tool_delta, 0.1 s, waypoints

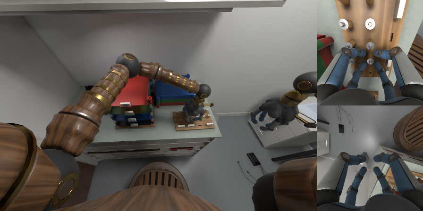R 592 551 275, 9 99 -10, -89 12 43, 38, tips 0 -29 179, 28 0 179, 0 29 179, -29 0 179. L 245 714 412, -1 100 0, 76 0 -65, 39, tips 0 30 179, 29 0 179, 0 -29 179, -29 0 178. Base. Head 5 54. Camera 764, 0 81 59, 100 0 0

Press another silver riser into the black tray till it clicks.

R500500500500499499499i500500500m500500500r500501500 L500500503499501499500i500500500m500500500r501501499 B500500500
